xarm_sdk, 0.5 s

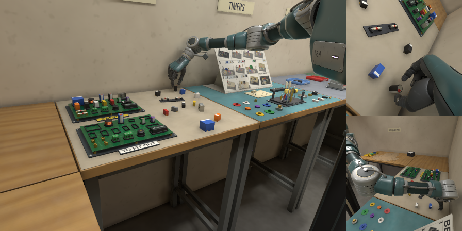R 509 -574 895, 13 -16 -98, 63 78 -4, 18, tips 15 24 125, 15 70 126, 7 43 74, -10 40 66, -22 39 60. Base. Camera 398 572 1178, 9 -92 -38, -99 -12 5
arm.set_servo_cartesian([508.8, -573.7, 894.9, -177.6, 11.7, 141.4])
arm.set_gripper_position(156)
arm.move_thumb(14.9, 23.9, 124.8)
arm.move_index(15.3, 69.7, 125.5)
arm.move_middle(6.6, 43.3, 73.9)
arm.move_ring(-9.7, 40.0, 65.8)
arm.move_little(-21.7, 38.7, 59.6)
base.move(0.0, 0.0, 0.0)

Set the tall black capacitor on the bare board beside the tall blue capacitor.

arm.set_servo_cartesian([508.1, -573.4, 880.5, -177.6, 11.6, 142.4])
arm.set_gripper_position(10)
arm.move_thumb(15.0, 35.6, 124.8)
arm.move_index(15.4, 58.9, 125.6)
arm.move_middle(6.6, 43.4, 73.9)
arm.move_ring(-9.7, 40.0, 65.9)
arm.move_little(-21.3, 38.8, 59.0)
base.move(0.0, -0.1, 0.0)
